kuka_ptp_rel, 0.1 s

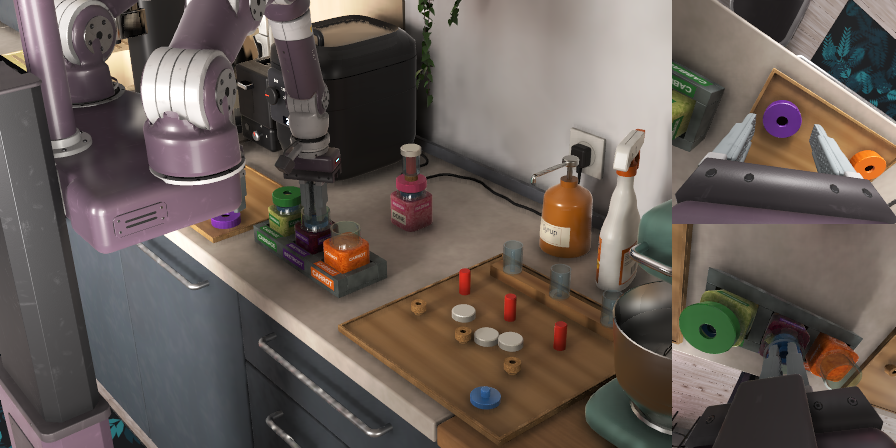R joints -35 58 20 83 -2 19 2, 409 53 103, 1 0 -100, 57 -82 1, 12. L joints 20 65 13 109 1 -7 -1, 348 296 57, -1 0 -100, -35 94 0, 76. Torso joints 965. Base. Camera -495 -1311 914, 51 73 -46, 81 -59 -5

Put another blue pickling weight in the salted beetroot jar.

R: PTP_REL {A1 0.07, A2 0.12, A3 -0.04, A4 -0.13, A5 0.05, A6 0.05, A7 -0.12}
R: GRIP(8.5)
L: PTP_REL {A1 -0.01, A2 0.02, A3 -0.02, A4 -0.04, A5 0.02, A6 0.05, A7 -0.01}
